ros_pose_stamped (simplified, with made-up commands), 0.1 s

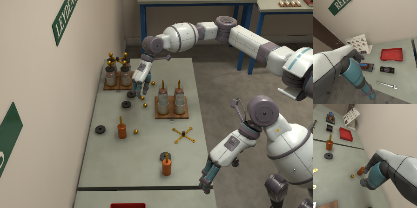R 598 -712 216, 6 2 -100, 96 27 6, 10, tips 21 36 153, 23 80 155, 9 54 93. L 777 -31 402, 0 0 -100, -100 0 0, 119, tips 22 14 152, 30 -130 154, 6 -130 154. Base. Camera 1322 352 1243, -46 -60 -65, -79 62 -1
right_pose: {position: {x: 0.5978, y: -0.7124, z: 0.2159}, orientation: {x: 0.603, y: 0.797, z: 0.027, w: 0.017}}
right_gripper: {position: 0.0102}
right_thumb: {thumb_x: 0.0212, thumb_y: 0.0365, thumb_z: 0.1532}
right_index: {index_x: 0.0232, index_y: 0.0798, index_z: 0.1547}
right_middle: {middle_x: 0.0088, middle_y: 0.0544, middle_z: 0.0930}
left_pose: {position: {x: 0.7771, y: -0.0310, z: 0.4015}, orientation: {x: 0.707, y: -0.707, z: -0.002, w: 0.001}}
left_gripper: {position: 0.1190}
left_thumb: {thumb_x: 0.0215, thumb_y: 0.0136, thumb_z: 0.1519}
left_index: {index_x: 0.0299, index_y: -0.1296, index_z: 0.1536}
left_middle: {middle_x: 0.0058, middle_y: -0.1302, middle_z: 0.1545}
base: {forward: 0.0000, left: 0.0000, turn_left: 0.000}

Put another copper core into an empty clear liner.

right_pose: {position: {x: 0.6532, y: -0.7108, z: 0.2092}, orientation: {x: 0.603, y: 0.797, z: 0.028, w: 0.024}}
right_gripper: {position: 0.0106}
right_thumb: {thumb_x: 0.0212, thumb_y: 0.0366, thumb_z: 0.1532}
right_index: {index_x: 0.0231, index_y: 0.0796, index_z: 0.1546}
right_middle: {middle_x: 0.0088, middle_y: 0.0544, middle_z: 0.0931}
left_pose: {position: {x: 0.7772, y: -0.0310, z: 0.4015}, orientation: {x: 0.707, y: -0.707, z: -0.001, w: 0.001}}
base: {forward: 0.0000, left: -0.0001, turn_left: 0.000}
